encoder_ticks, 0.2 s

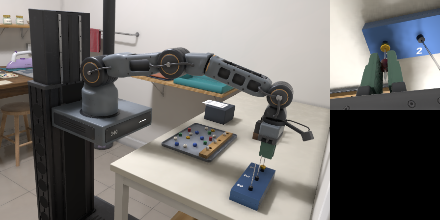R joints -8 70 34 0 77 8, 694 85 100, -1 0 -100, 0 -100 0, 11. Torso joints 495. Base. Camera 829 -760 477, -50 81 -32, 84 54 8
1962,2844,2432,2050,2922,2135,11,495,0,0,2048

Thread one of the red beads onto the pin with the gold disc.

1962,2864,2436,2050,2897,2135,8,495,0,0,2048
